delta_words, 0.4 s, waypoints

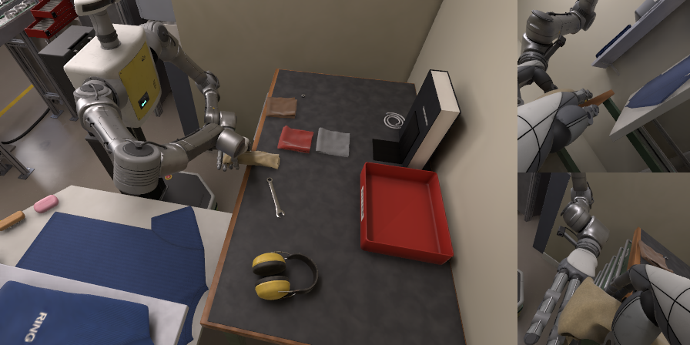R -90 908 790, -1 100 0, 21 0 98, 56, tips 13 14 134, 25 86 135, 7 87 136, -12 87 131. L -157 1000 816, 3 77 -64, -3 64 77, 39, tips 30 -105 101, 29 -155 105, 5 -166 110, -19 -156 105. Base. Camera 1820, -1 78 62, 100 1 0

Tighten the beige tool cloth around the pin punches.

R down 6 close 7t501504500i500495500m500494500r500494500 L up 1 tipaway 0 open 1t500500500i500500500m500500500r500499499 B500500500
